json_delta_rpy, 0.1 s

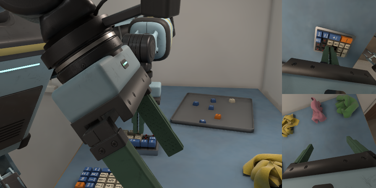R 690 -207 209, 52 22 -83, 39 -92 1, 110. L 411 190 49, 0 0 -100, -90 -43 0, 4. Base. Camera 805 -443 363, -50 82 -28, 85 52 1

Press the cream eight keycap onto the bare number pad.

{"left": {"grip": 0.00}}
